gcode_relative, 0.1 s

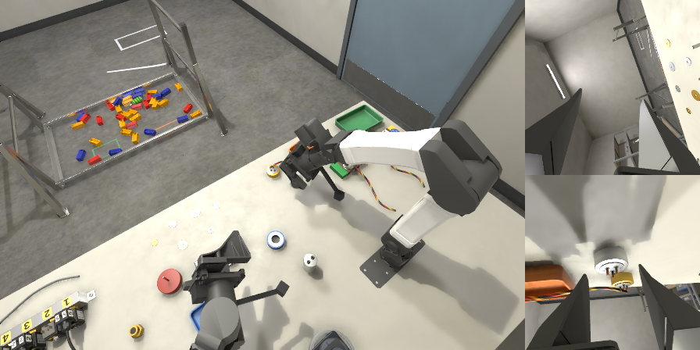R 393 -253 38, 53 18 -83, -31 95 1, 64. L 292 52 185, 93 -34 -13, 8 55 -83, 74. Camera 68 84 752, 48 -29 -83, -60 -80 -7

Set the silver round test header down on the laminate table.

T1 G91 G1 X1.4 Y0.1 Z18.0 A0.0 B-0.4 C0.0 S63.7
